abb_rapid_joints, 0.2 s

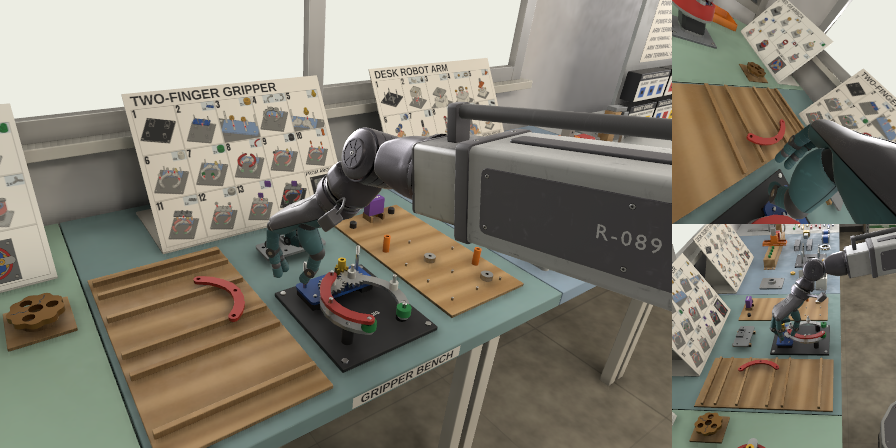R joints -6 79 47 21 -47 -35, 653 129 85, 1 1 -100, 85 52 1, 26, tips 15 27 122, 24 68 123, 6 68 123, -8 32 78, -18 32 71. Torso joints 637. Base. Camera 83 401 510, 75 -45 -48, -49 -87 5
MoveAbsJ [-6.2,79.4,47.1,21.1,-46.6,-35.3], vmax, fine, tool0;
g_MoveTo 25.6;
Set_thumb [14.8,27.4,121.6];
Set_index [23.8,67.8,122.9];
Set_middle [5.9,68.2,122.5];
Set_ring [-8.3,31.7,78.3];
Set_little [-18.2,32.1,70.6];
Set_torso [637.3];
Set_base [0.0,0.0,0.0];

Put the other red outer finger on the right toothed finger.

MoveAbsJ [-9.7,79.2,50.2,8.1,-42.2,-12.9], vmax, fine, tool0;
g_MoveTo 25.7;
Set_thumb [14.9,27.3,121.6];
Set_index [23.7,67.9,122.9];
Set_middle [5.9,68.3,122.5];
Set_ring [-8.3,30.8,77.3];
Set_little [-17.9,32.9,70.4];
Set_base [0.1,-0.1,0.0];
